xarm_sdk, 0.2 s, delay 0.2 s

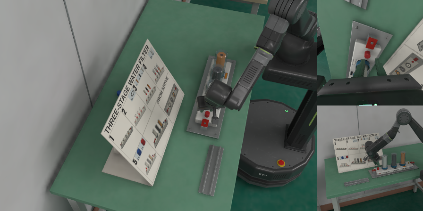R 377 446 94, 16 -33 -93, 91 41 1, 30. Base. Camera 304 1333 1248, 19 -58 -79, -96 -29 -1
arm.set_servo_cartesian([376.6, 445.9, 94.2, 179.6, 21.4, 114.1])
arm.set_gripper_position(231)
base.move(0.0, 0.0, 0.0)

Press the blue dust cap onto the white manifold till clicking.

arm.set_servo_cartesian([433.1, 414.5, 131.5, 177.6, 15.0, 109.4])
base.move(0.1, -0.1, 0.0)
